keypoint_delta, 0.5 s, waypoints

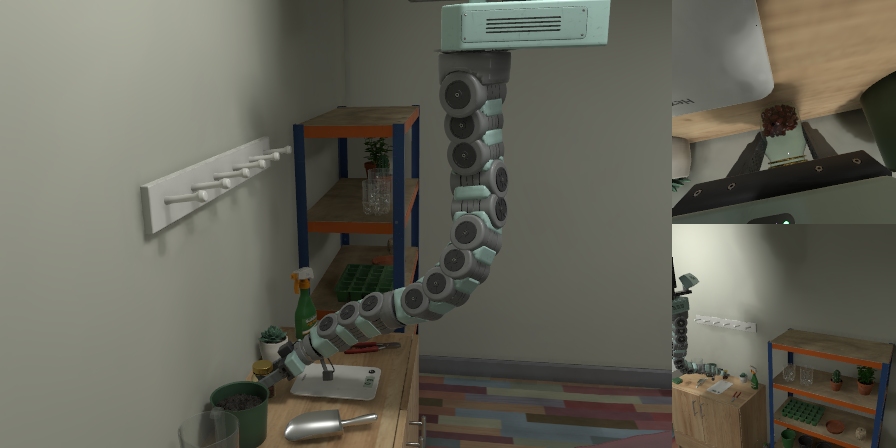R -222 799 1483, -81 57 9, -12 0 -99, 60. Base. Camera 839, -1 25 97, 100 3 0

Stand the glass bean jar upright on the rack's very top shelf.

R499479500500500489502500509 B500500500
